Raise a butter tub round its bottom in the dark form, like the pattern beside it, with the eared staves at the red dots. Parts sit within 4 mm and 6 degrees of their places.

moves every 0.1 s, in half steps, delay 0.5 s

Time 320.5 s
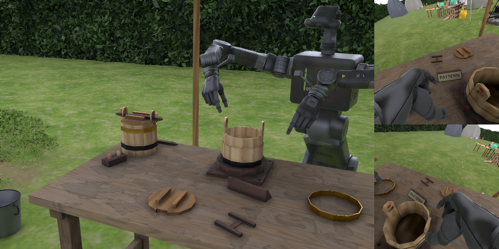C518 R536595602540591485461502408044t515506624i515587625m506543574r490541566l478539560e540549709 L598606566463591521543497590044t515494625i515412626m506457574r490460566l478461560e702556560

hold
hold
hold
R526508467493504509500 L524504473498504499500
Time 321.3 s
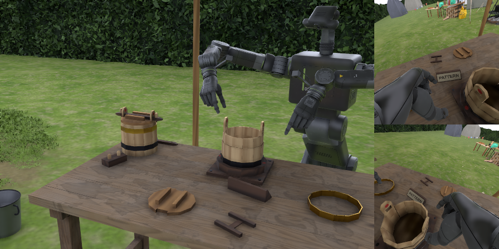C518 R534596602540590485460503408044t515506624i515587625m506543574r490541566l478539560e540549709 L596606567463591520543497590044t515494625i515412626m506457574r490460566l478461560e702556560

R565526411493506509500e524492407 L556512429498504499500
R562530414492506507500 L556516429498506499500
R567530415493506505500 L553516430e547508509
R569534419496506505500 L553518430497504500500
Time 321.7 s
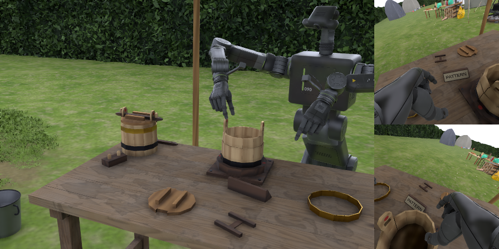C518 R546600586528593475457489410045t515506624i515587625m506543574r490541566l478539560e543544697 L607609553466592520547499588044t515494625i515412626m506457574r490460566l478461560e715559559

R569536422496506505500 L552522431497504500500
R569544425496508502500 L552530431498504499500
R571544429498508499500e544544418 L549530431500506500500
R575550434500506497500e547552420 L547534433499506502500e513518503
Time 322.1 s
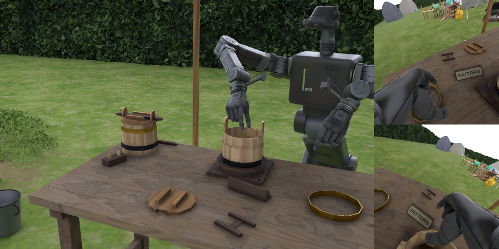C518 R557606569523593470455483412045t515506624i515587625m506543574r490541566l478539560e547543683 L617612540467592520550499587044t515494625i515412626m506457574r490460566l478461560e723562560

R574554438500506497500e548562429 L546540435499506502500
R573556446502508494500e552566434 L541544438499504502500
R574562451503508492500e561562436 L539554441500506500500
R576564455506508489500 L533560445502506501500
